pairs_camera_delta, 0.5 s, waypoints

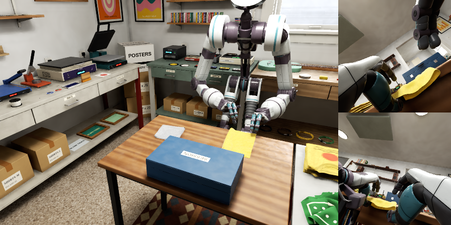R 406 42 1417, 7 76 -65, -23 -62 -75, 50, tips 21 23 153, 30 93 155, 6 93 154. L 469 110 1273, -39 77 -51, 24 62 75, 56, tips 21 -19 153, 30 -96 154, 6 -96 154. Base. Camera 1456, -2 -91 -42

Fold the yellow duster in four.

R: position x=+0 y=+0 z=+0 grip=-1 thumb thumb_x=+0 thumb_y=+0 thumb_z=+0 index index_x=+0 index_y=-1 index_z=+0 middle middle_x=+0 middle_y=+1 middle_z=+0 | L: position x=+1 y=-20 z=-4 rotation rx=-0.1 ry=+0.0 rz=+0.0 grip=+1 thumb thumb_x=+0 thumb_y=+0 thumb_z=+0 index index_x=+0 index_y=+1 index_z=+0 middle middle_x=+0 middle_y=+1 middle_z=+0 | base forward=+0 left=+0 turn_left=+0.0
